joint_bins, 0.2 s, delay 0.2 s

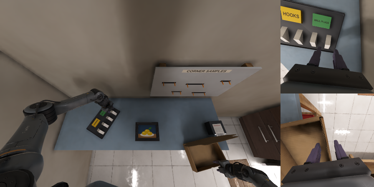R joints 24 69 -86 66 -28 2 -30, 236 -597 63, 0 0 -100, -89 -46 0, 45. L joints 45 48 -84 74 -54 -19 4, 424 357 114, 0 0 -100, 97 -23 0, 40. Torso joints 745. Base. Head 15 63. Camera 221 17 1008, 44 12 -89, 26 -96 0

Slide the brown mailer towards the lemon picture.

128 128 128 128 128 128 128 0 128 128 128 128 128 128 128 109 128 128 128 128 128 128
